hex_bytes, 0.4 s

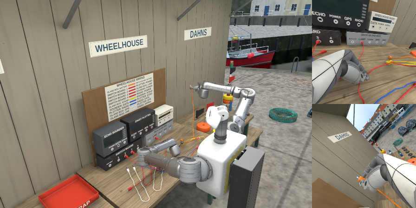R 313 636 1917, -69 16 71, 72 0 70, 2, tips 16 37 134, 17 63 135, 7 49 67, -11 47 59. L 146 1104 1578, 47 73 49, 73 0 -69, 0, tips 17 -43 135, 18 -57 136, 7 -48 68, -11 -46 60. Base. Camera 1168, -1 38 92, 100 3 0

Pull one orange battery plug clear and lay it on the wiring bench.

78A7D48088037D7806FFF8057D88107FB82A81680280080C800800800800800800800800800FF3800800800800800800800800800800800800800800800
